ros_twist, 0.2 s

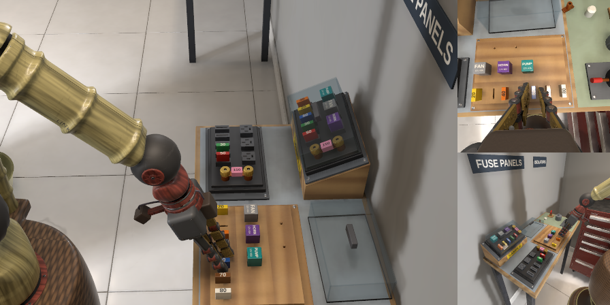R 462 55 28, 36 5 -93, 13 -99 0, 20. Camera 548 -599 906, -8 73 -68, 99 10 0

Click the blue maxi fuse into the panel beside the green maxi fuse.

twist: {linear: {x: 0.000, y: 0.000, z: 0.000}, angular: {x: 0.00, y: 0.00, z: 0.00}}
gripper: {position: 0.000}
